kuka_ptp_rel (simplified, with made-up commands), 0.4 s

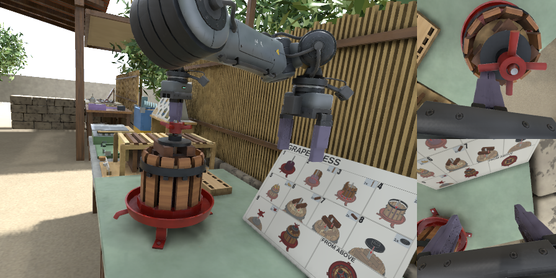R joints -1 18 -21 105 68 -107 144, 377 -279 298, 0 0 -100, -14 -99 0, 94. L joints 79 9 -129 121 -58 -30 -43, 219 69 306, 0 -1 -100, -87 -50 0, 0. Torso joints 707. Base. Camera -52 -630 396, 49 86 -18, 87 -48 9

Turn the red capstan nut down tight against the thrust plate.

R: PTP_REL {A1 -0.08, A2 0.06, A3 0.03, A4 0.06, A5 0.01, A6 -0.02, A7 -0.01}
L: PTP_REL {A1 -0.03, A2 -4.26, A3 3.36, A4 -6.81, A5 -1.28, A6 5.05, A7 -1.06}
L: GRIP(5.0)
